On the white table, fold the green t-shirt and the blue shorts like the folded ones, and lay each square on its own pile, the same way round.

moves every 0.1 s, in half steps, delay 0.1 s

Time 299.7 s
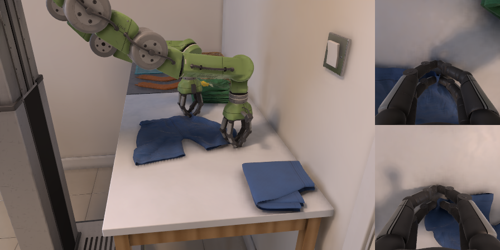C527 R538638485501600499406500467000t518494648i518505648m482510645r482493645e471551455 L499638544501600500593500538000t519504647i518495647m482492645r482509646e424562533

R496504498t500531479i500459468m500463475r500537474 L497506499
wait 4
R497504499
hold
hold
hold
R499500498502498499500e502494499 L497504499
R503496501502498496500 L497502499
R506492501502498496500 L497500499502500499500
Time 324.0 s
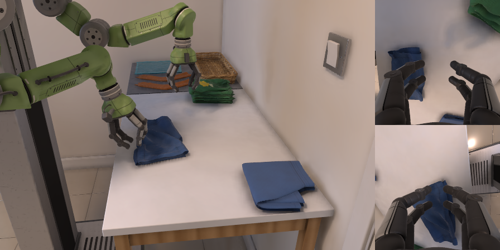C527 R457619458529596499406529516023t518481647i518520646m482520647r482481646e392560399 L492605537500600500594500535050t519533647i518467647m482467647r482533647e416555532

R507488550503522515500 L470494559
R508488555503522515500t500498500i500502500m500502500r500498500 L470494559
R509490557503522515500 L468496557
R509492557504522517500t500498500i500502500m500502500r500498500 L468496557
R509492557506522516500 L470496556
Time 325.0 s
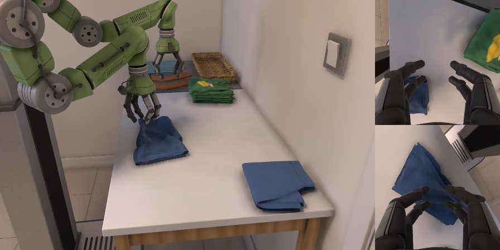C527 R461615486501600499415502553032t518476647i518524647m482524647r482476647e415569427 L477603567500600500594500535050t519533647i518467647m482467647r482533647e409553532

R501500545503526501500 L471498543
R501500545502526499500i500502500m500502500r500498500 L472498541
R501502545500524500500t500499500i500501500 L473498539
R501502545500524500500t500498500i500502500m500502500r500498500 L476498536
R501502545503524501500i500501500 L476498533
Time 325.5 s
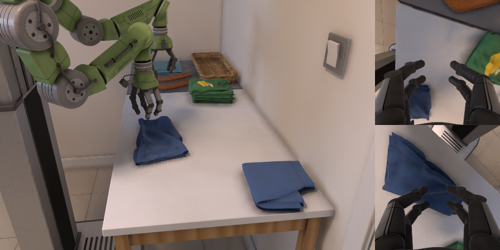C527 R462616501500600499432501573037t518474647i518526647m482526647r482474647e422570439 L468603580500600500594500535050t519533647i518467647m482467647r482533647e409552533

R500502543503522501500i500501500 L478498529
R501502540500520500500i500501500r500499500 L488498518
R499502539500520500500
R500504536502520499500
R502504535502518499500
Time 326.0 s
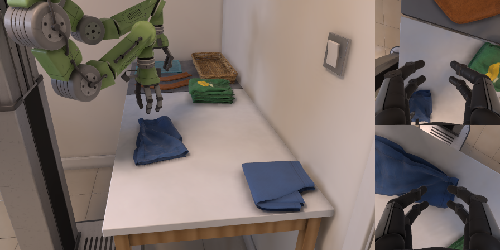C527 R462616512500600499447500585040t518472647i518528647m482528647r482472647e426569446 L465603585500600500594500535050t519533647i518467647m482467647r482533647e409552534

R501504533502516499500
R499504532502516499500
R497504528500514500500
R497502524501512502500
R499500513
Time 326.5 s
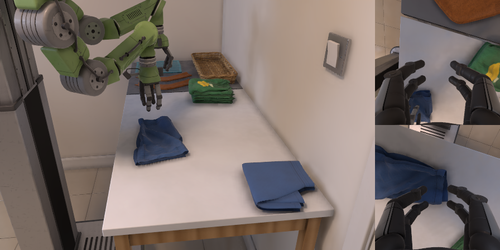C527 R463618521500600499461501592040t518472647i518528647m482528647r482472647e429568454 L465603585500600500594500535050t519533647i518467647m482467647r482533647e409552534

R499500503502502499500
hold
hold
hold
hold
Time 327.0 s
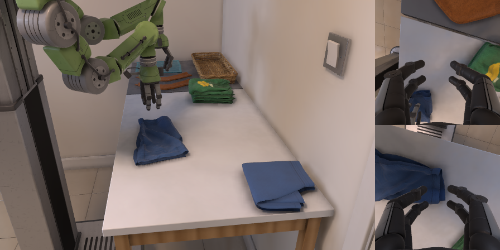C527 R463618523500600500464500593040t518472647i518528647m482528647r482472647e429568455 L465603585500600500594500535050t519533647i518467647m482467647r482533647e409552534

L498498497
R498498497 L499498496
L499498496
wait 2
R499504498t500497500i500503500m500503500r500497500
R499512498i500502500r500498500
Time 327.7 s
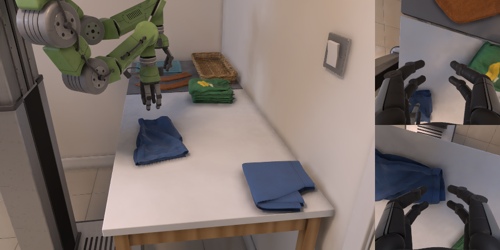C527 R463618523500600500464500593040t518472647i518528647m482528647r482472647e429568455 L465603585500600500594500535050t519533647i518467647m482467647r482533647e409552534

R499518498497500499500t500494500i500506500m500506500r500494500
R501520497t500498500i500502500m500502500r500498500
R499522498497500499500t500496500i500505500m500504500r500495500
R500524500498498497500i500503500r500497500
R500526500498498497500
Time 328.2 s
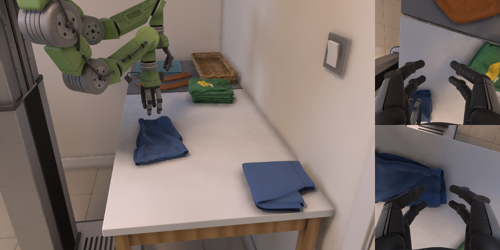C527 R463623523500600498464502593049t518467647i518532647m482532647r482468647e430569455 L465603585500600500594500535050t519533647i518467647m482467647r482533647e409552534

R499526498
R499524498497500499500
R499524498
R499524498499498498500
R497522499499498498500
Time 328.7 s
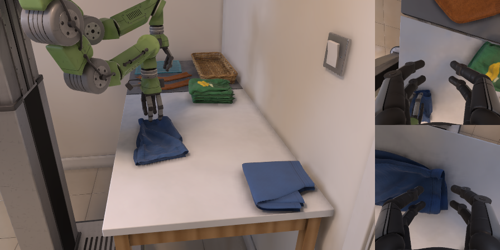C527 R463631523502600495463505593054t518465647i518535647m482534647r482465647e430569457 L465603585500600500594500535050t519533647i518467647m482467647r482533647e409552534

R499518498
R500512500499500498500
R499508498
hold
hold
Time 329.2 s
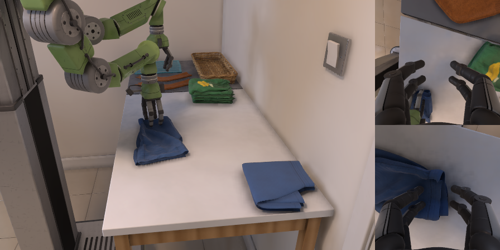C527 R463636524503600493463507593054t518465647i518535647m482534647r482465647e430569457 L465603585500600500594500535050t519533647i518467647m482467647r482533647e409552534

hold
hold
R499502498
R499506498
R499506498
R499504498
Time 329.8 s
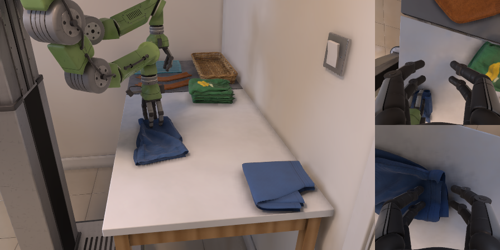C527 R463637524503600494463507593054t518465647i518535647m482534647r482465647e430569457 L465603585500600500594500535050t519533647i518467647m482467647r482533647e409552534

R498504497
R498504497
R498504497
Rm500501500
R499504496
hold
Rm500502500
hold
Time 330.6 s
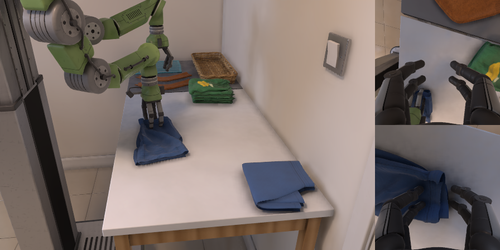C527 R463637524502600494463506593054t518465647i518535646m482535646r482465647e430569457 L465602585500600500594500535050t519533647i518467647m482467647r482533647e409552534

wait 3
Rt500503499i500495499m500496499r500505499
R499504496t500511498i500485497m500485497r500515497
R500504493497500499500t500520495i500471492m500471492r500529492
R500502493t500530490i500460484m500460484r500540483
R501500494t500524491i500469487m500468486r500533486
R500500493499500498500t500513497i500486496m500483494r500518494
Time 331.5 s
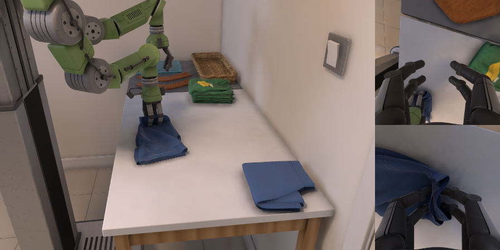C527 R464638523503600493463508592004t518486642i518506638m482510640r482491640e430569457 L465603585500600500594500535050t519533647i518467647m482467647r482533647e409552534

R500502493497500499500t500508498i500493499m500488497r500512497
R500502493497500499500t500500501i500503503m500499501r500501501
R500502493497500499500t500493503i500512506m500509504r500490505
R500502493497500499500t500490503i500516506m500513504r500486505
R501502494496500498500t500492503i500513505m500511504r500487505
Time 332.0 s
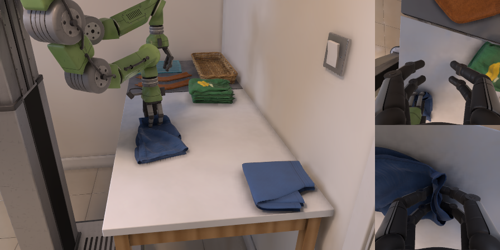C527 R464638522503599490463510592018t518482645i518516645m482516645r482485644e430569458 L465602585500600500594500535050t519533647i518467647m482467647r482533647e409552534

R500504493t500494503r500489504
R500506493497500499500t500501500i500499500m500499500r500501500
R500506493497500499500t500512496i500485495m500485495r500517494
R499506491496500498500t500523490i500471487m500471487r500532485
R500502493496500498500t500528486i500463479m500463479r500539478
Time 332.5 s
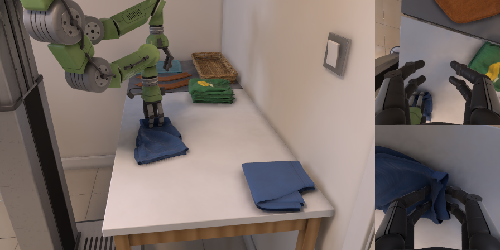C527 R464638520505599488463513592005t518487643i518508642m482511643r482490643e430569458 L465603585500600500594500535050t519533647i518467647m482467647r482533647e409552534

R501500494496500498500t500523488i500471482m500468481r500532481
R500502493i500471483
R500502493497500499500m500468481r500532481
R500502493494500499500t500522488i500470482
R500504493m500467480r500532480
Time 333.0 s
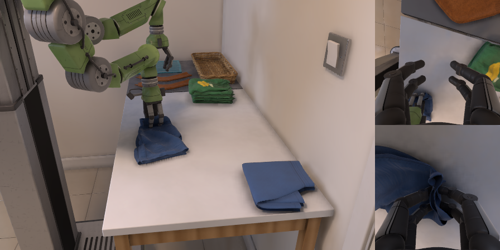C527 R465638519506599485463517591003t518489643i518507642m482510643r482491643e430568459 L465602585500600500594500535050t519533647i518467647m482467647r482533647e409552534

R499504496496500498500
R499504496496500498500
R499506496494500499500r500533480
hold
hold
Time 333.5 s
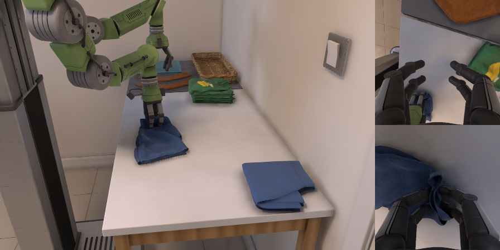C527 R465638519508598481463521591003t518488644i518507642m482510643r482491643e431567461 L465602585500600500594500535050t519533647i518467647m482467647r482533647e409552534

hold
R498504494t500523487
hold
Rr500533479
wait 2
R499494496503500501500
R500488493504500502500
R502484492504500502500
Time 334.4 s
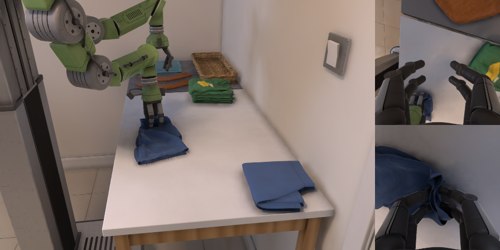C527 R465637519508598482463520591002t518488644i518507642m482510643r482491643e430568459 L465603585500600500594500535050t519533647i518467647m482467647r482533647e409552534

R501482490506500501500
R500478493507500503500
R502476492507500503500
R502476489507500503500i500470481
R503476486507500503500
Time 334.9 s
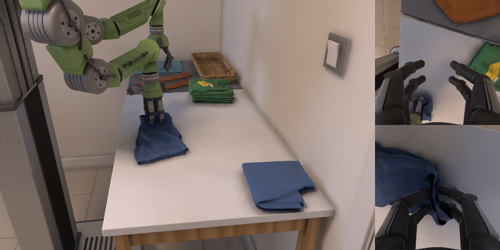C527 R466632517505599487463514592002t518488644i518507642m482510643r482491643e429569455 L465602585500600500594500535050t519533647i518467647m482467647r482533647e409552534

R506476487507500503500
R504476485507500503500
R503474483507500503500
R504474481507500503500m500466479
R506474479507500503500
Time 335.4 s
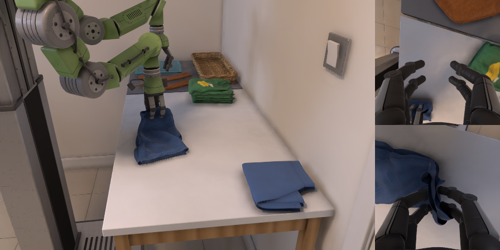C527 R467626514502600493463507592002t518489644i518507642m482510644r482491643e429570451 L465603585500600500594500535050t519533647i518467647m482467647r482533647e409552534

R509474477509500503500
R508474476509500503500
R508476473508500504500
R510478472508500504500
R510478472508500502500
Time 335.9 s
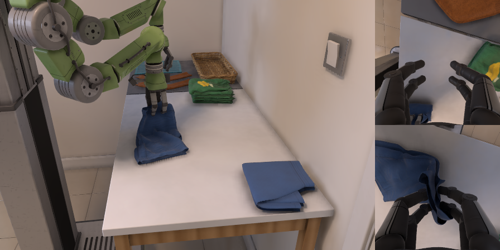C527 R470619508499600502462498593002t518489644i518507642m482510644r482491643e427570445 L465602585500600500594500535050t519533647i518467647m482467647r482533647e409552534

R511480469508500502500m500466478
R509480467509500503500
R511482466509500503500
R513484465509500503500
R513486465511500505500
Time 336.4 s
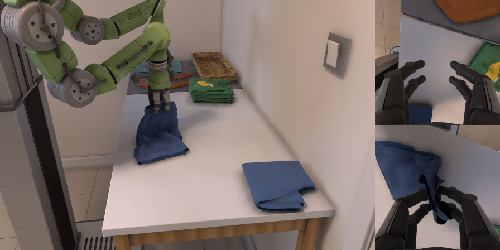C527 R473613499496599512462488592002t518489644i518507642m482510644r482491643e424570438 L465602585500600500594500535050t519533647i518467647m482467647r482533647e409552534

R513488462508500504500
R513490462508500504500
R513494462509500503500
R513496462509500503500
R513498462509500503500
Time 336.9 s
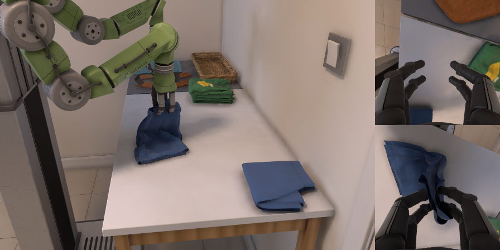C527 R477611490491597521463478590002t518489644i518507643m482510644r482492643e421570434 L465602585500600500594500535050t519533647i518467647m482467647r482533647e409552534

R513500462509500503500
R513502462509500503500
R512506463509500503500
R513508465509500503500i500469480
R511510466509500503500
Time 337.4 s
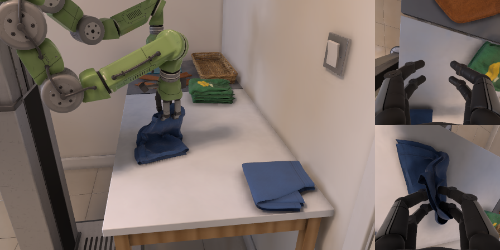C527 R481611481488595529464469588002t518489643i518507643m482511644r482492643e420570433 L465602585500600500594500535050t519533647i518467647m482467647r482533647e409552534

R512510468508500504500
R511514469508500504500
R510516472509500503500
R508516473508500502500
R508518473507500503500
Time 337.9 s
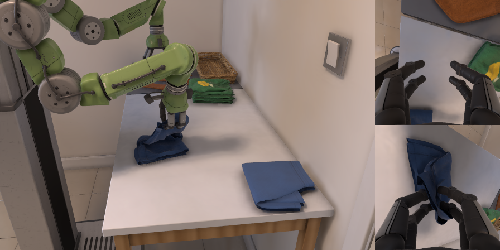C527 R484615473484591538465459584002t518489643i518507643m482511644r482492643e420571433 L465602585500600500594500535050t519533647i518467647m482467647r482533647e409552534

R508518476508500504500
R507518478509500503500
R506520479508500502500
R504522481507500503500
R505520482507500503500t500523487
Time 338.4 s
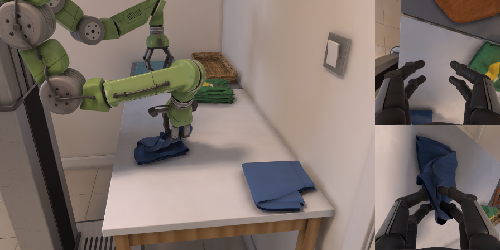C527 R487620467481587545467452581002t518489643i518507643m482511644r482492643e422571433 L465602585500600500594500535050t519533647i518467647m482467647r482533647e409552534

R504520485508500502500
R504520488508500502500m500465477
R504520488507500503500
R502520489507500503500
R501520490506500501500
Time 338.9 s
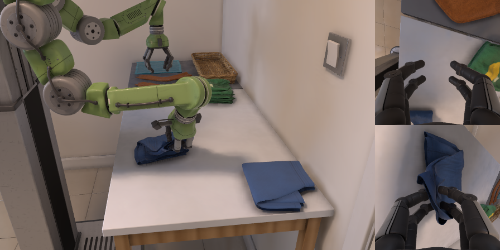C527 R489627463478583551468444577002t518490643i518508643m482511645r482492643e425572433 L465602585500600500594500535050t519533647i518467647m482467647r482533647e409552534

R500520493506500501500
R500518493506500501500
R501518494504500502500
R499514496504500502500
hold
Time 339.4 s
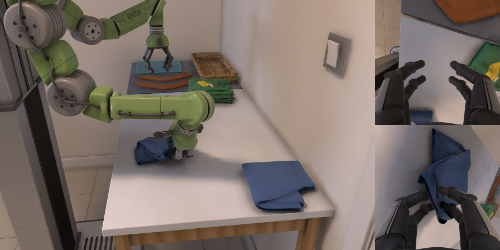C527 R489632461477580555469440574002t518490643i518508643m482511645r482492643e428572432 L465602585500600500594500535050t519533647i518467647m482467647r482533647e409552534

R499500498i500468479
hold
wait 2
R499498498501500502500
Re499512498
Re497504499
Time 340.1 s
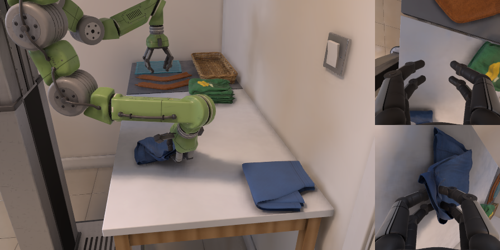C527 R489632461476579556470439573002t518490643i518508643m482511645r482492643e428572432 L465602585500600500594500535050t519533647i518467647m482467647r482533647e409552534

R497500499e498506501
Re500504500
Re500502500
hold
hold
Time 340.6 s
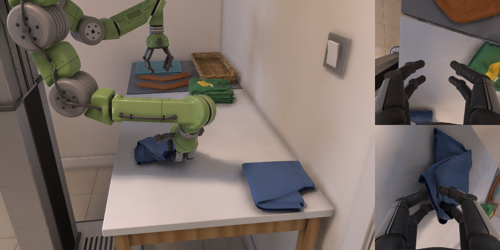C527 R489633461476579556470439573002t518490643i518508643m482511645r482492643e428573432 L465602585500600500594500535050t519533647i518467647m482467647r482533647e409552534

hold
R499500498499500498500
R501502497496502498500t500521489i500470481m500467479r500530481
R501502497495502496500t500518491i500474485m500471483r500527485
R499500496493500497500t500517493i500476487m500473485r500525487
R501498494493500497500t500512495i500483492m500479490r500518492
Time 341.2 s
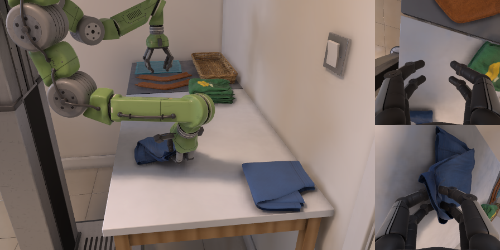C527 R489633460478581554469442575002t518490644i518508643m482511645r482492643e427573432 L465602585500600500594500535050t519533647i518467647m482467647r482533647e409552534

R501500494493500497500t500501500i500498499m500495498r500502499
R502500496493500497500t500493502i500508503m500505502r500491503
R502498496493500497500t500493502i500510503m500507502r500490503
R501498497493500497500t500492502i500512503m500509502r500488503
R501498497493500497500t500496501i500507501m500505501r500494501
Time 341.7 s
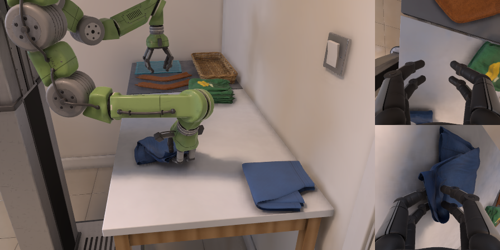C527 R490633459480585548468448579017t518483646i518515646m482516647r482484646e426573432 L465602585500600500594500535050t519533647i518467647m482467647r482533647e409552534

R501498497493500497500m500503500
R501498497493500497500e496508501 Le500498500
R501498497492500496500
R504500495492500496500
R507500493492500496500
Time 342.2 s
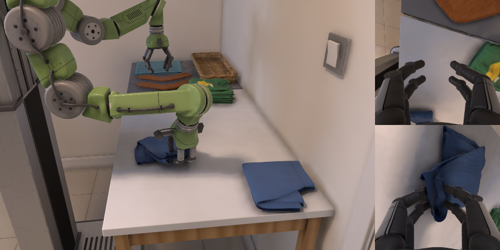C527 R491633458483589542466455583025t518480647i518521647m482520647r482480647e425574433 L465602585500600500594500535050t519533647i518467647m482467647r482533647e409552534

R508500490491500497500t500499500m500501500
R508500487491500497500
R510502486491500497500
R512504485491500497500
R512502485492500496500
